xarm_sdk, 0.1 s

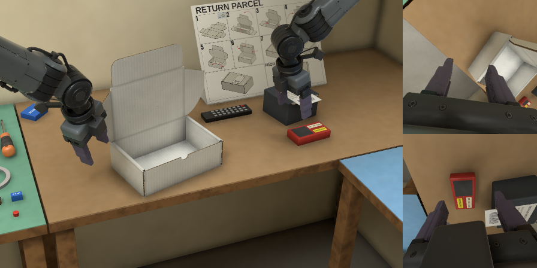R 62 -354 106, -2 -25 -97, 99 -11 1, 82. L 166 213 157, 19 -32 -93, 33 -87 37, 55. Base. Camera -847 821 917, 63 -58 -53, -67 -74 2
right.set_servo_cartesian([62.1, -354.3, 105.8, 179.5, 14.6, 83.8])
right.set_gripper_position(737)
left.set_servo_cartesian([166.2, 213.4, 157.5, 158.5, -3.5, 21.8])
left.set_gripper_position(501)
base.move(0.0, 0.0, 0.0)

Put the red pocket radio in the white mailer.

right.set_servo_cartesian([48.5, -369.3, 94.9, 180.0, 15.4, 75.9])
left.set_servo_cartesian([164.0, 219.2, 159.1, 157.9, -2.2, 22.7])
base.move(-0.1, 0.0, 0.0)
